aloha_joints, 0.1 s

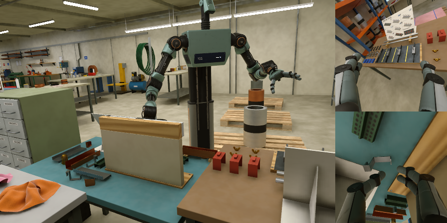R joints -1 32 70 21 -74 7, 370 -522 85, -5 -20 -98, 97 -25 0, 24, tips 0 -21 145, 12 20 146, -12 20 147. L joints -15 36 130 17 -42 76, 536 287 426, 91 -14 -39, -34 -78 -52, 126, tips 0 75 145, 12 -74 147, -12 -74 147. Torso joints 878. Base. Camera 1663 -601 614, -96 17 -23, 19 98 -6
[-0.268, 0.620, 2.263, 0.290, -0.741, 1.326, 1.00, 0.000, 0.075, 0.145, 0.012, -0.074, 0.147, -0.012, -0.074, 0.147, -0.015, 0.552, 1.229, 0.369, -1.288, 0.125, 0.19, 0.000, -0.021, 0.145, 0.012, 0.020, 0.146, -0.012, 0.020, 0.147, 0.878, 0.000, 0.000, 0.000]

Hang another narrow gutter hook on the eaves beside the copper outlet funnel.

[-0.267, 0.619, 2.263, 0.290, -0.741, 1.325, 1.00, 0.000, 0.075, 0.145, 0.012, -0.074, 0.147, -0.012, -0.074, 0.147, -0.009, 0.545, 1.211, 0.362, -1.276, 0.119, 0.19, 0.000, -0.021, 0.145, 0.012, 0.020, 0.146, -0.012, 0.020, 0.147, 0.878, 0.000, 0.000, 0.000]
